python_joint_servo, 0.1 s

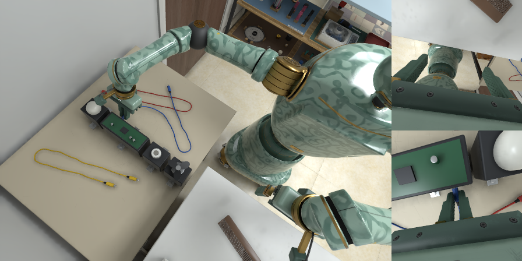R joints 136 98 -113 83 116 -96 20, 436 -664 49, 25 -4 -97, -10 -99 1, 10. L joints 126 -16 -74 47 164 -147 123, 501 -110 243, -14 -1 -99, -12 -99 2, 110. Torso joints 171. Base. Camera 648 -338 775, -37 -9 -92, -48 87 11
right.servo_j([2.372, 1.714, -1.976, 1.443, 2.028, -1.677, 0.346])
right.gripper.move(0.010)
left.servo_j([2.192, -0.282, -1.285, 0.825, 2.860, -2.573, 2.142])
left.gripper.move(0.110)
torso.move(0.171)
base.move(0.000, 0.000, 0.000)

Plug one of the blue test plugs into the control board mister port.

right.servo_j([2.367, 1.691, -1.985, 1.420, 2.024, -1.645, 0.335])
right.gripper.move(0.000)
left.servo_j([2.192, -0.287, -1.285, 0.814, 2.859, -2.576, 2.138])
